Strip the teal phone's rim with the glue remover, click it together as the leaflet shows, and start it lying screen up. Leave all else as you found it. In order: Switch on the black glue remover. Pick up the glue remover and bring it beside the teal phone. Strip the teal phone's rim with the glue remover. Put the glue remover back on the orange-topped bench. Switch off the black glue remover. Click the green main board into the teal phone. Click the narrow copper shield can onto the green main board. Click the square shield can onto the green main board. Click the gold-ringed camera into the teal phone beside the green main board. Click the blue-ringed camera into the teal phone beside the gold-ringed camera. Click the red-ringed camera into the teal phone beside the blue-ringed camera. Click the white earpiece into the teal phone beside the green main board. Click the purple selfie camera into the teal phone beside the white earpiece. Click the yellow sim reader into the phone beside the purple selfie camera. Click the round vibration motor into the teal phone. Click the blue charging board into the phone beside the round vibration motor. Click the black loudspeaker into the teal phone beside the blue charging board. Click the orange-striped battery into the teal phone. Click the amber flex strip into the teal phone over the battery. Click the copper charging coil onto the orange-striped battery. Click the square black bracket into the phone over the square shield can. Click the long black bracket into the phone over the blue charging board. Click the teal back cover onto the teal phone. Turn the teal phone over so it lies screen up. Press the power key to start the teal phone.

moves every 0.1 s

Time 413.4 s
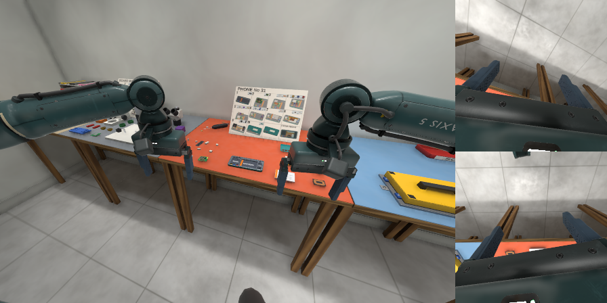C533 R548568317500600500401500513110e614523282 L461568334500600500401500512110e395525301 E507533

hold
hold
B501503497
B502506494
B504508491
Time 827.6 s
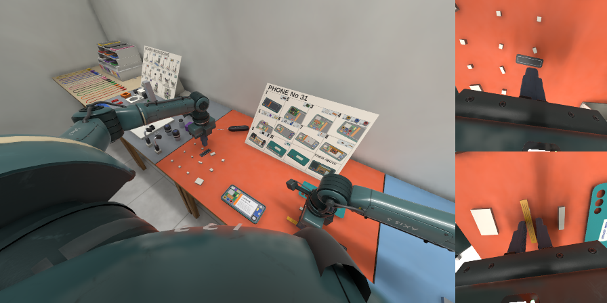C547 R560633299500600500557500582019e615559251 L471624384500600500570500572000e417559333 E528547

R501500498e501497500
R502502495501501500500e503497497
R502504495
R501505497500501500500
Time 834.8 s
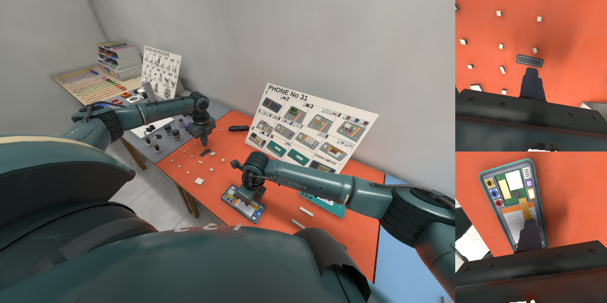C547 R518636320499600501562500579000e579565279 L471624384500600500570500572000e417559333 E528547

R500507500
hold
hold
R500499500500500501540
R500493500500500501540
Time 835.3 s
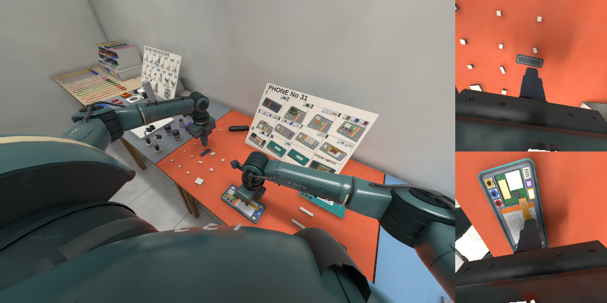C547 R518636320499600501562500579002e579565279 L471624384500600500570500572000e417559333 E528547

R501488499500500500540
R502486498500501500540
R507486493500505500534
R512488488500509500500
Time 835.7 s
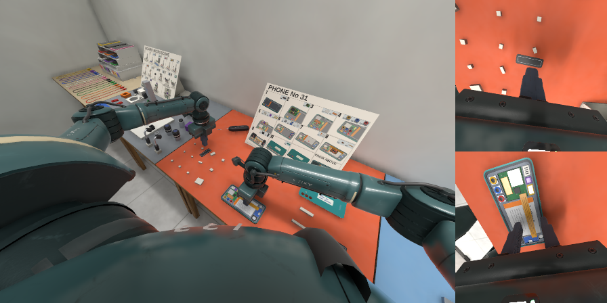C547 R519630318499600501564500577038e582563278 L471624384500600500570500572000e417558333 E528547

R517491482500514500500
R521494477500517500500
R523497474500518500500
R524499473499519500500
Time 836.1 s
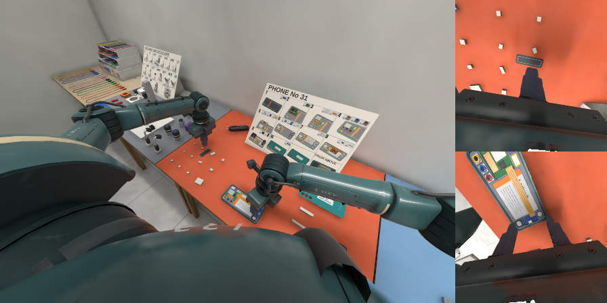C547 R527627309499600502579500561054e593562272 L471624384500600500570500572000e417558333 E528547

R525500473499519500500
R525500473499518500500
R525501473499518500500
R524500473499519500500
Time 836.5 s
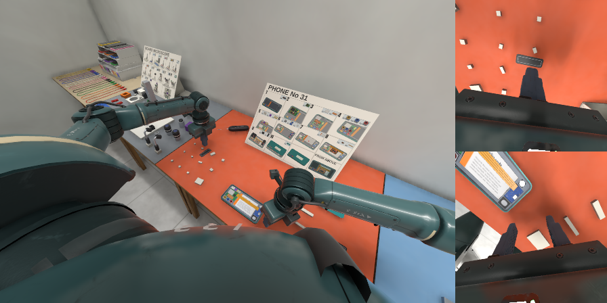C547 R538627298499600501593500537054e604564262 L471624384500600500570500572000e417558333 E528547

R524500473500519500500
R525500473500518500500e523497471
R525501473499518500500
R525500473499519499500
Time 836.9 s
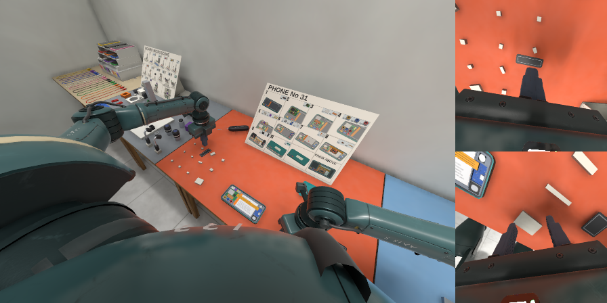C547 R548627287499600501599501511054e614563250 L471624384500600500570500572000e417558333 E528547

R525500473499519500500
R525500473500518500500
R525501473500518500500
R523501474499518500500
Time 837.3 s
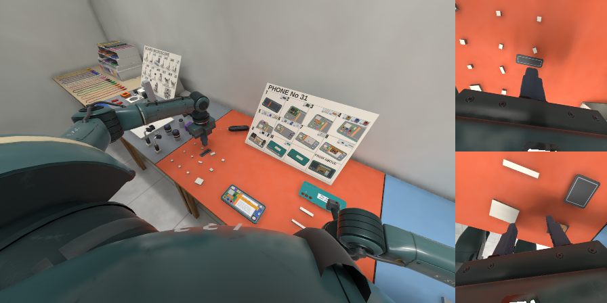C547 R559628275500600501599501484054e621562234 L471624384500600500570500572000e417559333 E528547

R521503477499518500500
R519505479499519500500
R515507483500519500500
R511509488500518500500
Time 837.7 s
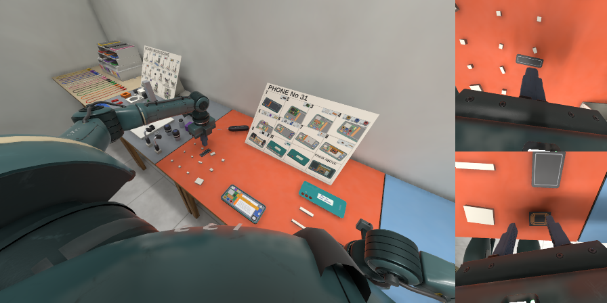C547 R566630267499600501591501458054e625561220 L471624384500600500570500572000e417559333 E528547

R507510493499515499500e502500490
R504509496499512500500e500500496
R502505499500507500500
R501503499
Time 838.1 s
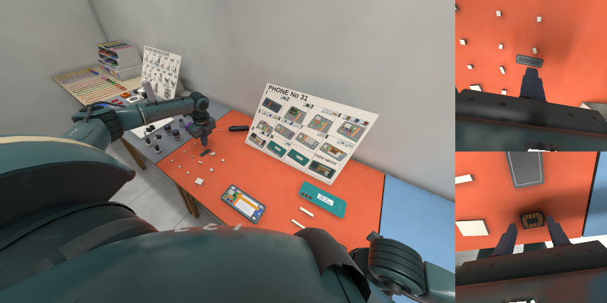C547 R569633264500600500582500443054e625561217 L471624384500600500570500572000e417559333 E528547

hold
hold
R501501500
R502503500500500499500
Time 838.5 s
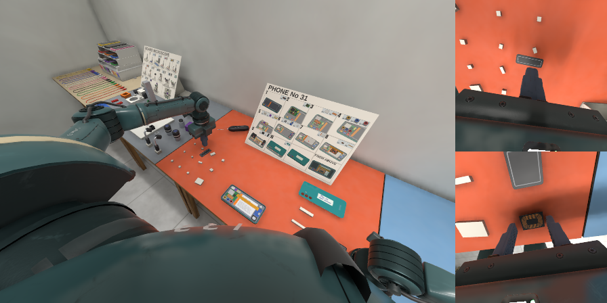C547 R569634264500600500582500442054e625561217 L471624384500600500570500572000e417559333 E528547

R501505500501501499500
R500506500501501499500
R500505500
R500503500
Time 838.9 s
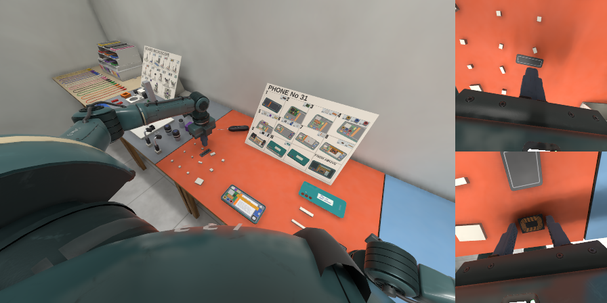C547 R569636264501600501581500442054e624562217 L471624384500600500570500572000e417559333 E528547

hold
R500501500
hold
R500500500
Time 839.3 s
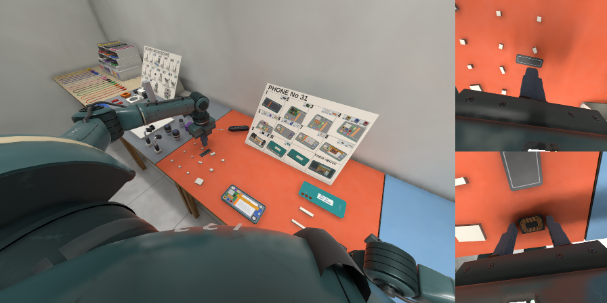C547 R569636264501600501581500442054e624562217 L471624384500600500570500572000e417559333 E528547

R500500500500500500497
hold
R500500500500500500497
hold
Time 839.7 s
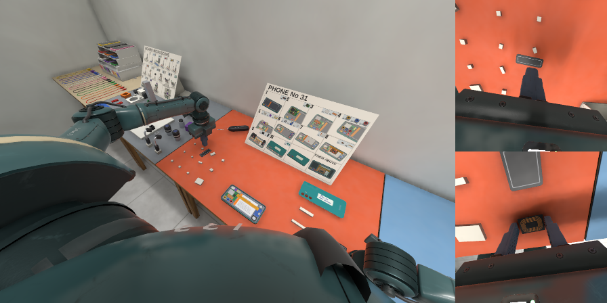C547 R569636264501600501581500442048e624562217 L471624384500600500570500572000e417559333 E528547

R500500500500500500497
hold
R500500500500500500497
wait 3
R498491502
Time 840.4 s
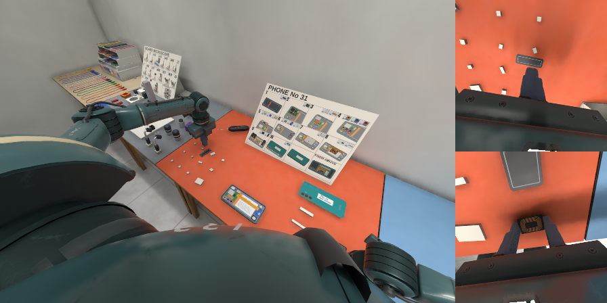C547 R569636264501600501581500442044e624562217 L471624384500600500570500572000e417559333 E528547

R495483505
R484480514500500500497
R474483524
R473490525500501500497
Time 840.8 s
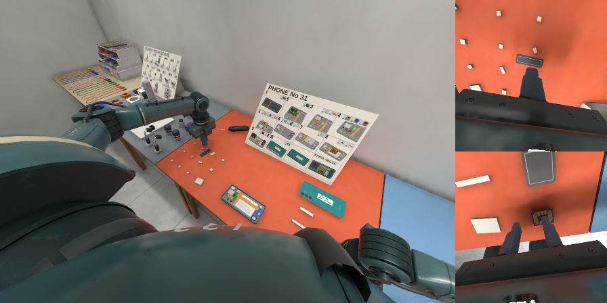C547 R563629270501600501581500442039e623564226 L471624384500600500570500572000e417559333 E528547

R485497514
R496500503500500500497
hold
R500500500500500500497
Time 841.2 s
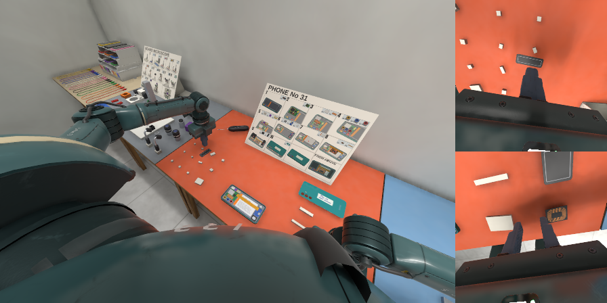C547 R559628273501600501581500441033e621565232 L471624384500600500570500572000e417559333 E528547

hold
R500500500500500500497
hold
R500500500500500500497
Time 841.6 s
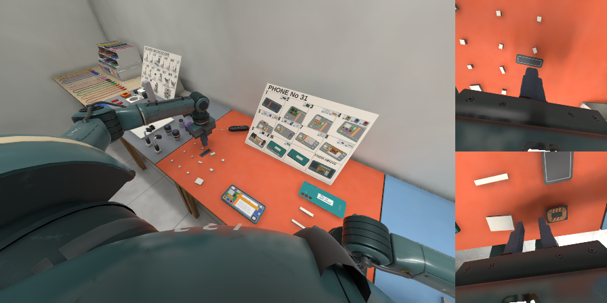C547 R559628273501600501581500441027e621565232 L471624384500600500570500572000e417559333 E528547

hold
R500500500500500500497
hold
R500500500500500500497
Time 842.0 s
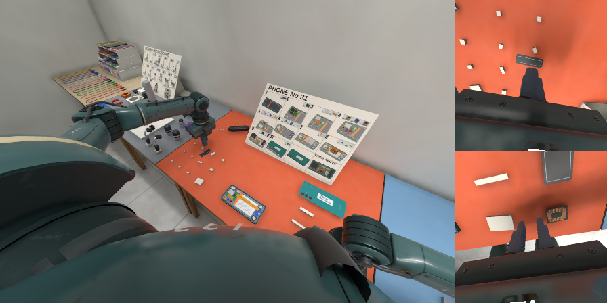C547 R559628273501600501581500441021e621565232 L471624384500600500570500572000e417559333 E528547

hold
R500500500500500500497
hold
R500500500500500500497
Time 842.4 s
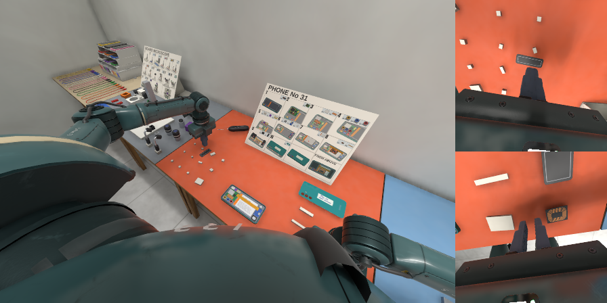C547 R559628273501600501581500441015e621565232 L471624384500600500570500572000e417559333 E528547

hold
R500500500500500500497
hold
R500500500500500500497
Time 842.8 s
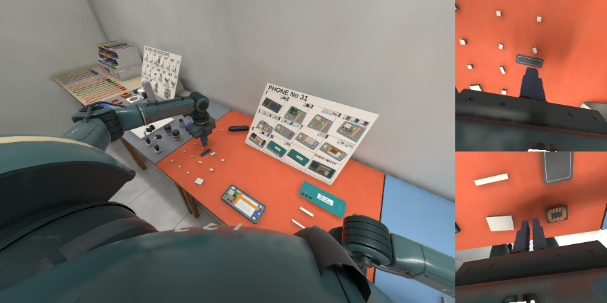C547 R559628273501600501581500441008e621565232 L471624384500600500570500572000e417559333 E528547

hold
hold
R506502494500500500540
R513505489500500500540
